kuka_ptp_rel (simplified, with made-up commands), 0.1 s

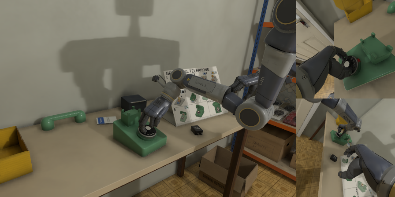R joints -51 -26 31 124 45 -54 -52, 330 -42 192, 30 20 -93, 36 88 30, 63, tips 14 7 125, 24 85 125, 6 86 126, -9 40 66, -21 39 59. L joints -11 16 20 81 -43 -86 95, 467 360 93, 19 3 -98, 18 -98 0, 42, tips 15 -18 125, 24 -75 126, 6 -74 125, -10 -40 64, -22 -39 57. Torso joints 720. Base. Camera -124 819 489, 75 -57 -34, -59 -81 5

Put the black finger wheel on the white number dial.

R: GRIP(63.4)
L: PTP_REL {A1 -0.10, A2 -0.08, A3 -0.06, A4 1.65, A5 0.06, A6 -1.25, A7 -0.94}
L: GRIP(40.0)
L: SET_thumb({thumb_x 0.3, thumb_y -3.6, thumb_z -0.6})
L: SET_index({index_x 0.0, index_y 1.1, index_z -0.5})
L: SET_middle({middle_x 0.0, middle_y 1.0, middle_z -0.6})
